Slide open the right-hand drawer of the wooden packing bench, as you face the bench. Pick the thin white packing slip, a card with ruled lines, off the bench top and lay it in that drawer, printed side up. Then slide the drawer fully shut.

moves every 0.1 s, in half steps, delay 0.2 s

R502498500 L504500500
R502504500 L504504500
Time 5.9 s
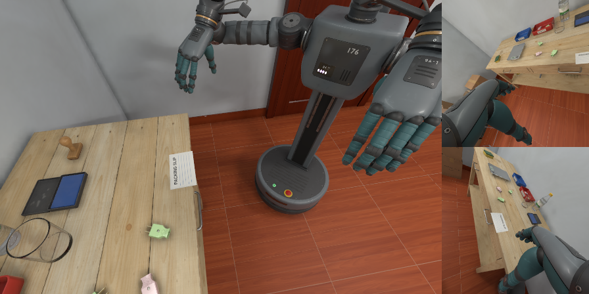C550 R481580385500600500440500420096t515488623i521606624m504606625r487607622l472604602e492575454 L555560307500600500559500581096t515512623i521394624m504394625r487393622l472396602e630542318

R504516500e500518498 L504516500e498518500
R504532502e498536496 L502532500e498536500
R502546502e500546498 L502546500e498546500
R502552500e502546504 L502552502e500550498
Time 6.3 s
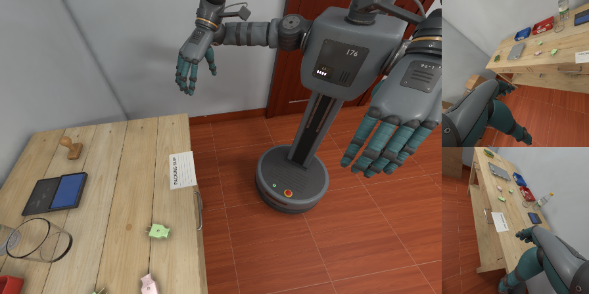C550 R481584385500600500440501420096t515488623i521606624m504606625r487607622l472604602e492578455 L556564307500600500559500580096t515512623i521394624m504394625r487393622l472396602e630546318

R504548500e500546502 L504550502e500548498
R504544502e500546498 L504544500e500546498
R502540502e500542496 L504540500e498542500
R502540500e498542496 L502540500e498542500
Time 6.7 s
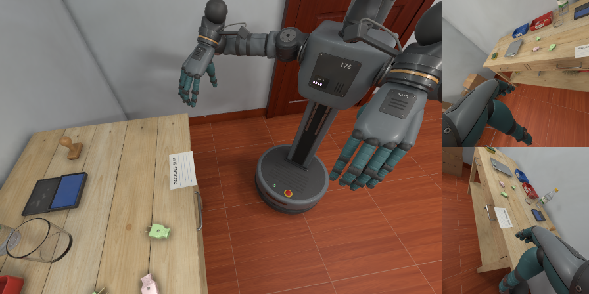C550 R481593385500600500440500420096t515488623i521606624m504606625r487607622l472604602e492586456 L556574307500600500559500580096t515512623i521394624m504394625r487393622l472396602e631554318

R502534500e496542492 L502534500e496540502
R502522500e495536484 L502522500e494530502
hold
L504500502
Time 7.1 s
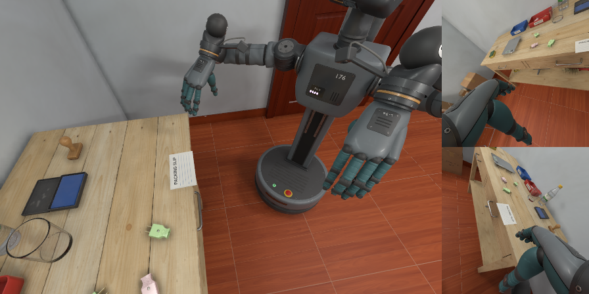C550 R481602385500600500440501420096t515488623i521606624m504606625r487607622l472604602e492597455 L555583307500600500559500581096t515512623i521394624m504394625r487393622l472396602e630564318

R504498502
hold
hold
hold
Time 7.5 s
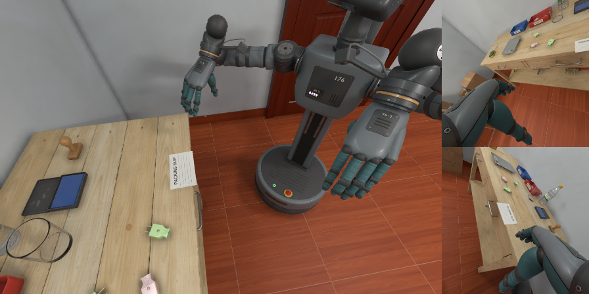C550 R481602385500600500440501420096t515488623i521606624m504606625r487607622l472604602e492597454 L556582307500600500559500581096t515512623i521394624m504394625r487393622l472396602e630564318

Ri498500500m500487500r500495501
Ri496500500m500461491r500472499l501485506
Ri495500500m501444468r501440477l505454502
Rm502454454r502442452l507437477
Ri498500500m502478460r505467448l506454454
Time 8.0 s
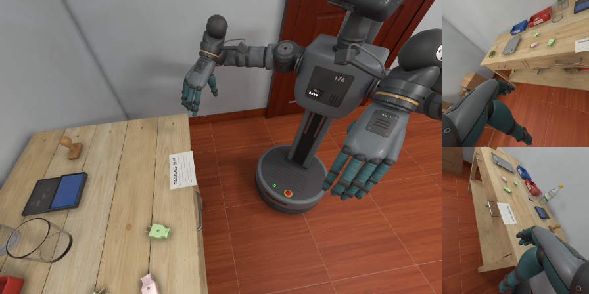C550 R481602385500600500440501420083t515488623i517606624m504566614r485573619l473585609e492597454 L556583307500600500559500581096t515512623i521394624m504394625r487393622l472396602e630564318

Rr502493468l504483460
Rr500500489l500499479
Rr500500497l501500496
R500500496500502500500t500504501i500496501l501500496 L496504502498502502500t500496501i500504501m500504500r500505500l500503502
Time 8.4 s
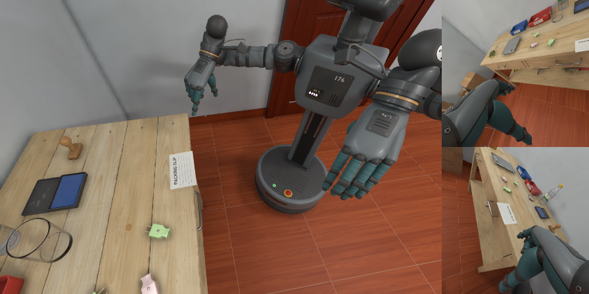C550 R481602385500600500440501420072t515488623i516605624m506544575r490540568l478539565e492597454 L556583307500600500559500581096t515512623i521394624m504394625r487393622l472396602e630564318

R497500484500506500500t500510501i500490501e495496484 L480520505496504506500t500490501i500510501m500510500r500510500l500507504
R494500470500508500500t500511501i500488501e492494471 L461538508491506512500t500490501i500512501m500512500r500512500l500509504
R490502459500514500500t500511500i500487496e490492459 L443554511487510517500t500488500i500512500m500512500r500512500l501509504
R487502451500518500500t500511495i500488491e489494447 L433562512483512521500t500488500i500511500m500512500r500512500l501508503
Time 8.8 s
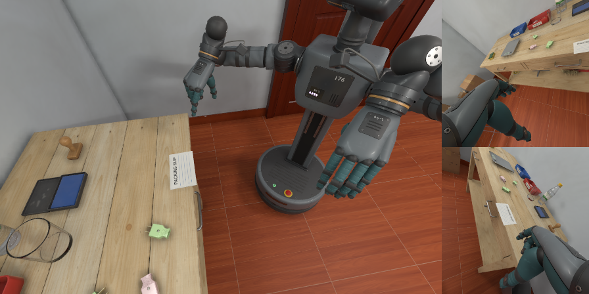C550 R480602382501600500438501421061t515495624i516598625m506544575r490540566l479539560e491597453 L552586307497600498561503579088t515505624i521402626m504401625r488401622l472400605e630565318

R485502445500522502500t500509493i500494493e491486445 L429568514481514525500t500488500i500511500m500512500r500512500l500509502
R485502445500524502500t500505493i500498495 L427568514480516527500t500487500i500511500m500512500r500512500l500513501
R485500445500524500500t499502495i499500498 L431566514478518529500t500488500i500511500m500512500r500512500l500513500
R485504447500524500500t500503499i500496499m500500499r500500499e497486442 L433568512478518527500t500490500i500506500m500510500r500505500l500506500
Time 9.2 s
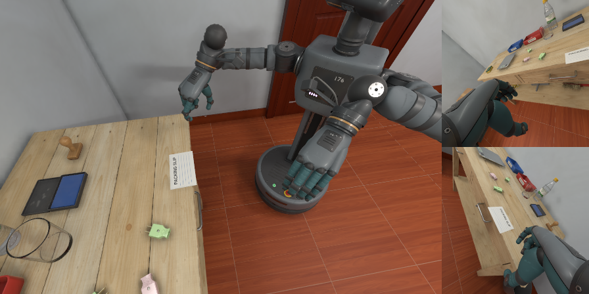C550 R476603371501600501427501431041t515508619i516584617m506544575r490540566l479539559e489595443 L536599309480597486566524571059t515491624i521417626m504416625r488416622l473413609e626573315

R485502449500524502500t499501498i500500499m500499500r500501500e501480450 L433564512478516527500t500498500i500506500m500505500r500505500l500505500
R485500449498524502500t500500499i500501500e503488442 L433562512478516529500t500498500m500503500r500503500
R487502449498524500500 L435562512478516529500l500503500
R487508449500524500500 L433566510478516527500t501487498i500506499m500504499
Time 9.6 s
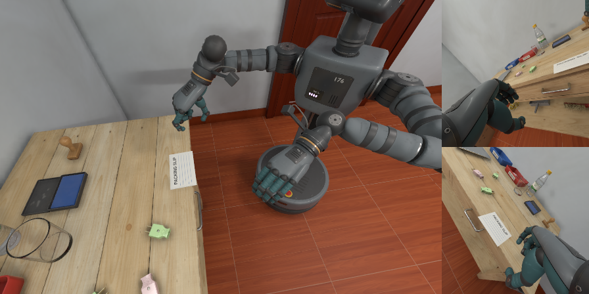C550 R472603358501600501415501448038t515510615i515583616m506543574r490541566l479539559e489591427 L518615312456586474567551555039t515481624i521427626m504427625r488426622l472424609e619589314

R485508447500524502500e513482443 L429568510478516529500t500498500i500501500m500501500r500501500
R485510447500524502500m500501500r500499500e515476447 L427568510478516529500i500499500m500499500
R485514449498524500500e519490441 L425568508478514527500
R487522451498522500500e521496441 L426566506481512525500m500499500
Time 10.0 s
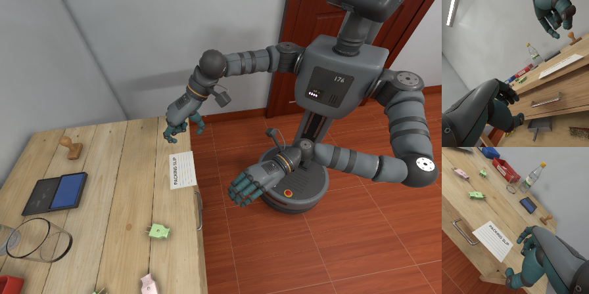C550 R469605348501600501407501462039t515510615i515584616m506543575r490541566l479539559e491589418 L503628314439573469561569539030t516475624i521430625m504429625r488427622l472425609e613603316

R488528457500520502500e523504445 L426562502485510519500
R492526465500516502500e520504457 L430550498487508513500e435544558
R495530476500510500500 L441536489494504508500e435520554
R497528482 L453524485
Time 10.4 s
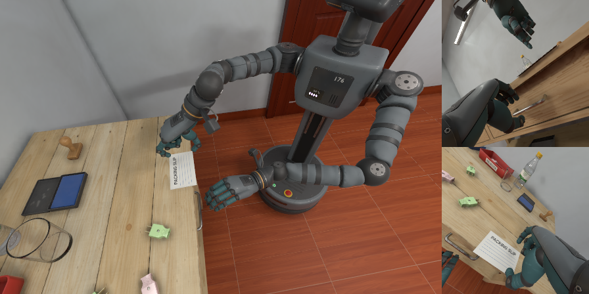C550 R465611337501600501403501478039t515510615i515584616m506544575r490540566l479539559e495587406 L486642316426558467553581524035t515478624i521428625m504428625r488428622l472425609e602620326

R499526488 L465516484
R500518494 L479510487
R502508498
L502496498
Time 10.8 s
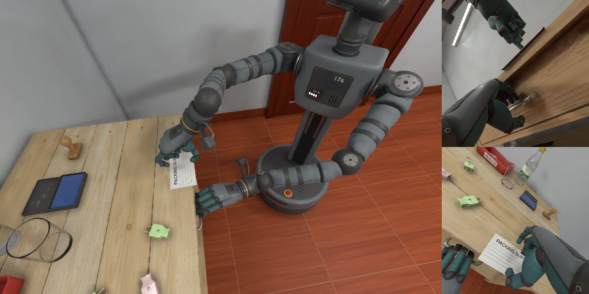C550 R464617333501600501402501480039t515510615i515584616m506544575r490540566l479539559e498589402 L475648313424556467551583522035t515478624i521428625m504428625r488428622l472425609e589623337

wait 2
L504496500
hold
R506498502
hold
R504498502
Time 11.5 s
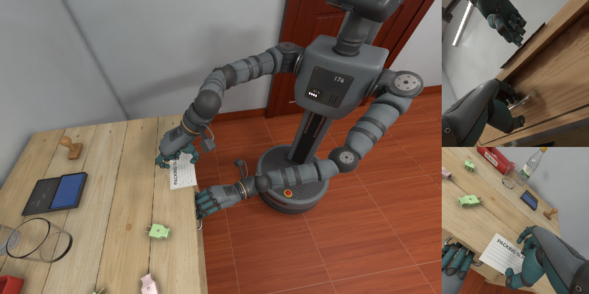C550 R464617333501600501402501480039t515510615i515584616m506544575r490540566l479539559e498589402 L474649312424556467551583523035t515478624i521428625m504428625r488428622l472425609e587622339

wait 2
Rt500498503i500503504 Lt500495500i500505500m500504500r500505500l500505500
Lm500505500
Rt500498503 Lt500495500i500505500m500505500r500505500l500505500
Lt500495500i500505500m500505500r500505500l500505500
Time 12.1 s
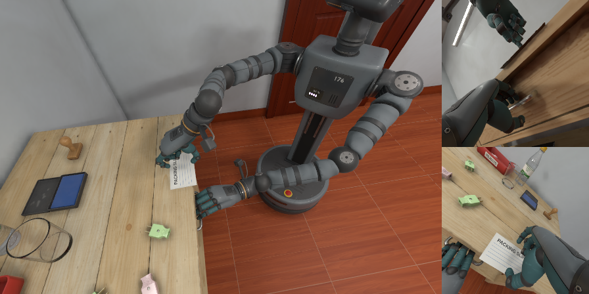C550 R464617333501600501402501480040t515509616i515585617m506544575r490540566l479539559e497589402 L474648313424556467551583523033t515477624i521429625m504429625r488429622l472426609e587622339

Lt500496500i500505500m500505500r500505500l500505500
Lt500496500i500505500m500505500r500505500l500505500
Lt500496500i500506500m500505500r500505500l500505500
Lt500496500i500506500m500505500r500503500l500505500
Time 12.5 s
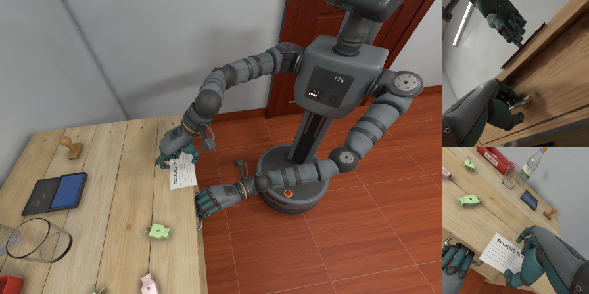C550 R464617333501600501402501480043t515507619i515587620m506544575r490540566l479539559e497589402 L474648312424556467551583523020t515471624i521436626m504436625r488436622l472433609e587622339

Lt500495500i500506500m500505500r500500499l500505500
Lt500495500i500506500m500505500l500505500
Lt500495500i500506500m500505500l500505500
Lt500495500i500505500m500505500l501505500
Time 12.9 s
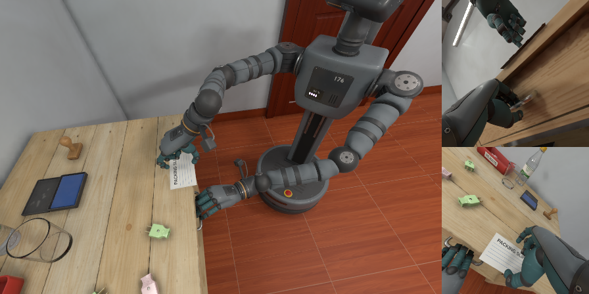C550 R464617333501600501402501480043t515507619i515587620m506544575r490540566l479539559e497589402 L474648313424556467551583522009t515466625i521443626m504442625r487438622l472440609e587622339

Lt499495500m500505500r500499500l501504500
L506496502i500503499m500501500l500503500
L508496502t501487495i499511496m500503498r500501500l500505500
Lt504472485i498519491m500507495r500503499
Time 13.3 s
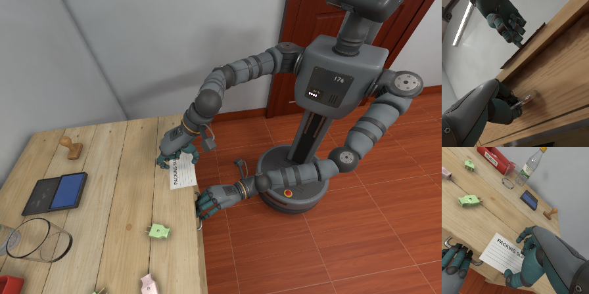C550 R464617333501600501402501480043t515507619i515587620m506544575r490540566l479539559e497589402 L474648312424556467551583522000t515460625i521447627m504447626r487437621l473446609e587622339

Lt507460474i497526486m501513492r501505498
L510494503t506463476r501505498
L516492505i497524487
L526492505t507465478m500511494
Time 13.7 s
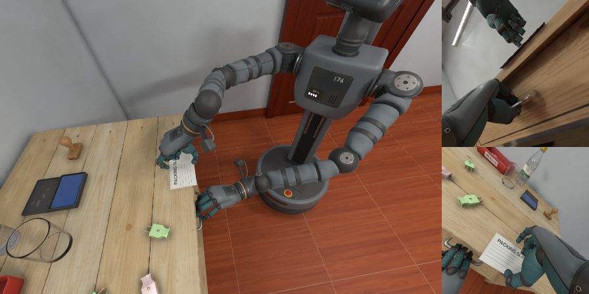C550 R464617333501600501402501480043t515507619i515587620m506544575r490540566l479539559e497589402 L474649313424556467551583522000t515457623i522449625m504448625r488437621l472451609e588622338

R506498504 L544492508i497525487
R502504506 L563492512
R502510506500502500500 L581492515
R502512504 L597492517e585508455
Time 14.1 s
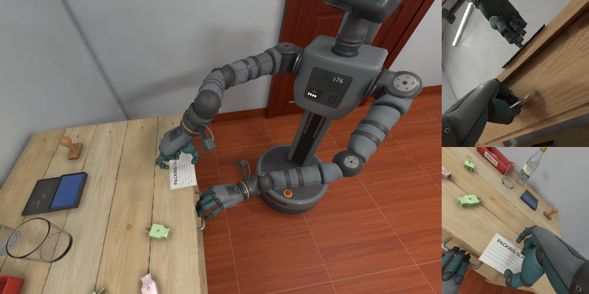C550 R464617333501600501402501480043t515507619i515587620m506544575r490540566l479539559e497589403 L478649313424556467552583522000t515456623i521449625m504448625r488437621l472451609e592624335

R504512502 L609492518e593504457
R504510502 L613492518e596504467
R504508502 L613492520e594500475
R504506502 L611492520
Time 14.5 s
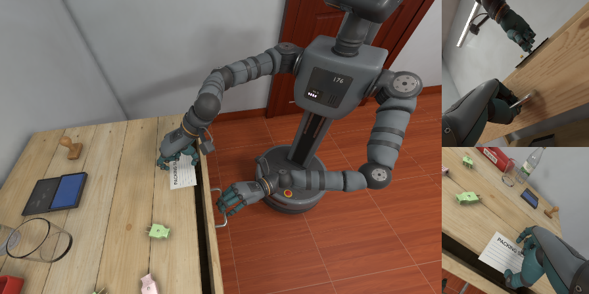C550 R463621334501600501402502481043t515507619i515587620m506544575r490540566l479539559e497591403 L499649316424556467551583522000t515456623i521449626m504448625r488437621l472451609e615626324

R504506502 L605492518
R504504502 L597492517
R504504502 L587492517
R504504502 L575492514e560486499
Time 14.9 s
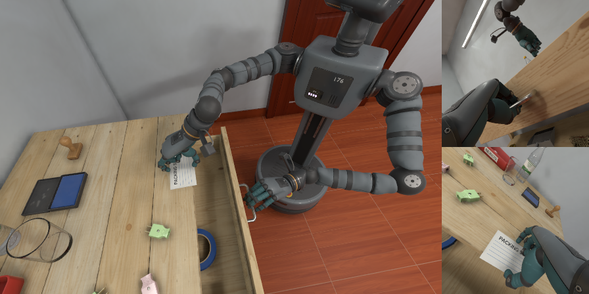C550 R464622334501600501402502481043t515507619i515587620m506544575r490540566l479539559e497592404 L518649319424556467551583522000t515456623i521449626m504448625r488437621l472451609e630626322

R502504502 L563492514e548484501
R502506502i500499500 L551492511
L537492510
R504506502 L522492507
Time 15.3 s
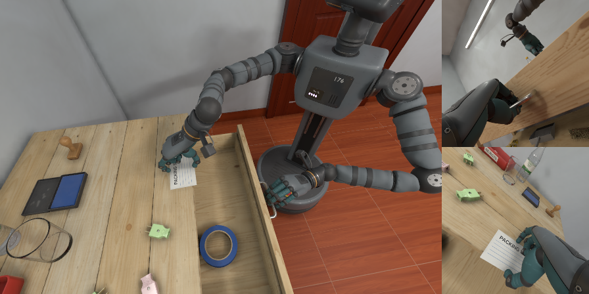C550 R464623334501600500402501481043t515507619i515587620m506544575r490540566l479539559e497592404 L532649321424556467551583522000t515456623i521449626m504448625r488437621l472451609e643624322

hold
hold
R504508502t500503495i500496493 L510492505t509465479r500505498
R504510502t500505492i500495492
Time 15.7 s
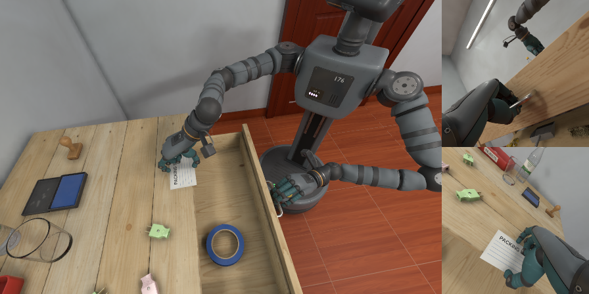C550 R463623334501600500402501481043t515507619i515586620m506544575r490540566l479539559e497592404 L536649322424556467551583522000t514456623i521449626m504448625r488437621l472451609e646623323

R504510502t500505492i500495492
R504506502t500504499i500496501
Rt500504503i501493503m500500498r500501498l500500498
Rm500500497r500500497
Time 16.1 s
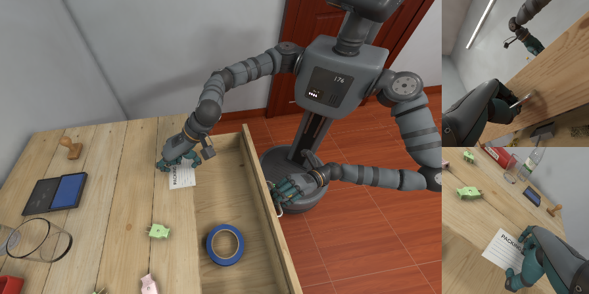C550 R464624334501600501402501481042t515509612i514588612m506544575r490540566l479539559e497593404 L536649322424556467552583522000t515456623i521449626m504448625r488437621l472451609e646623323

R504494504m500500497r500500497l500500497
R504486504m500500497r500500497l500501498
R504474502
R506466500m500500497r500501498l500501499
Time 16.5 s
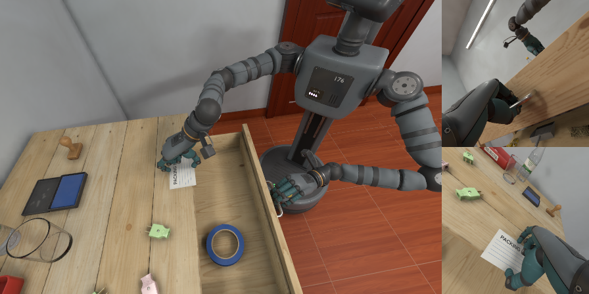C550 R463623334501600501402502481041t515509616i515585616m506544571r490540563l479539556e497592404 L536649322424556467552583522000t515456623i521449626m504448625r488437621l472451609e646623323

R506476500
hold
hold
R504498502
